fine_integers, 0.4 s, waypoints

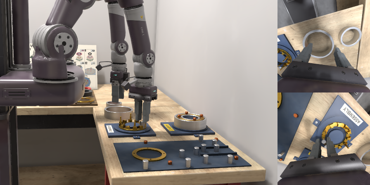R 363 -27 60, 1 0 -100, -71 71 0, 22. L 309 237 80, 0 0 -100, 41 91 0, 73. Base. Camera 108 -1194 390, 20 96 -19, 98 -19 4
36338,-2708,6040,-11970,28920,5,2167,30888,23685,8014,-6555,-30708,54,7326,0,0,0

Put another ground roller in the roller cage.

40435,-5365,8094,-10170,29590,-14,2468,30855,23696,8031,-6556,-30711,57,7326,-10,7,0
